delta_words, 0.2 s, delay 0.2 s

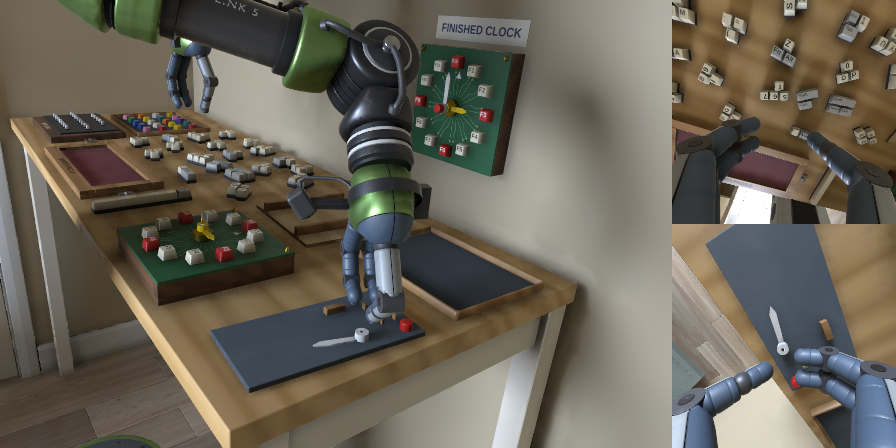R 51 273 456, 0 100 0, -18 0 98, 20, tips 0 -19 130, 12 18 130, -12 18 130. L -268 174 1045, 1 100 0, 77 -1 -64, 50, tips 0 34 145, 12 -34 146, -12 -33 147. Base. Camera 1129, 2 37 93, 100 -6 0

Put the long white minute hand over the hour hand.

R down 20 near 1 tipaway 0 open 1t500500500i500500500m500500500 L right 1 tipaway 0 close 1t500500500m500500500 B500500500
